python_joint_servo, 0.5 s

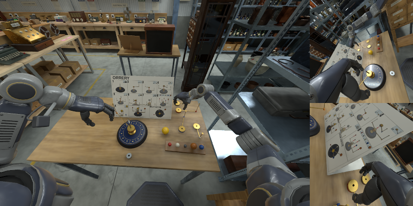R joints 34 62 -68 62 71 -60 -28, 633 -158 920, 0 0 -100, 71 70 1, 63, tips 15 8 124, 24 86 125, 6 86 125, -10 40 66, -22 39 60. L joints 77 69 -54 118 102 -97 -22, 353 241 1113, 1 0 -100, -49 87 0, 58, tips 15 -10 125, 24 -83 125, 6 -84 126, -10 -40 66, -21 -39 60. Torso joints 622. Base. Camera 114 4 1484, 69 3 -73, 4 -100 0
right.servo_j([0.592, 1.083, -1.183, 1.077, 1.247, -1.050, -0.481])
right.gripper.move(0.063)
right.move_thumb(0.015, 0.008, 0.124)
right.move_index(0.024, 0.086, 0.125)
right.move_middle(0.006, 0.086, 0.125)
right.move_ring(-0.010, 0.040, 0.066)
right.move_little(-0.022, 0.039, 0.060)
left.servo_j([1.350, 1.203, -0.940, 2.060, 1.778, -1.690, -0.378])
left.gripper.move(0.058)
left.move_thumb(0.015, -0.010, 0.125)
left.move_index(0.024, -0.083, 0.125)
left.move_middle(0.006, -0.084, 0.126)
left.move_ring(-0.010, -0.040, 0.066)
left.move_little(-0.021, -0.039, 0.060)
torso.move(0.622)
base.move(0.000, 0.000, 0.000)

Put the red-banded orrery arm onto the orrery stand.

right.servo_j([0.572, 1.063, -1.183, 1.025, 1.241, -1.020, -0.520])
right.gripper.move(0.064)
right.move_thumb(0.015, 0.007, 0.124)
right.move_index(0.023, 0.086, 0.126)
right.move_ring(-0.010, 0.040, 0.065)
right.move_little(-0.021, 0.039, 0.059)
left.gripper.move(0.059)
left.move_thumb(0.015, -0.010, 0.124)
